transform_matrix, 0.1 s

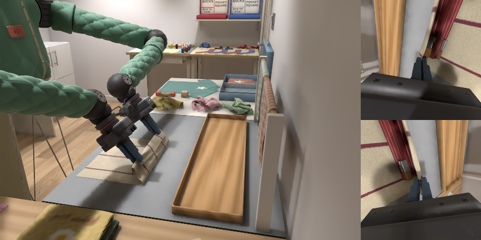R 654 -327 60, 60 -7 -79, 79 -8 61, 8. L 674 -127 60, 60 -7 -80, -79 8 -60, 2. Base. Camera 875 -1063 494, -11 92 -38, 99 12 -1
right matrix: 0.105 0.790 0.604 0.654 0.994 -0.079 -0.070 -0.327 -0.007 0.608 -0.794 0.060; gripper: 0.008
left matrix: -0.107 -0.792 0.601 0.674 -0.994 0.082 -0.069 -0.127 0.005 -0.605 -0.796 0.060; gripper: 0.002
base: 0.000 0.000 0.000

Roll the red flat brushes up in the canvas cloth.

right matrix: 0.106 0.763 0.638 0.647 0.994 -0.078 -0.071 -0.326 -0.005 0.642 -0.767 0.056; gripper: 0.004
left matrix: -0.107 -0.765 0.635 0.667 -0.994 0.081 -0.071 -0.127 0.003 -0.639 -0.769 0.056; gripper: 0.001
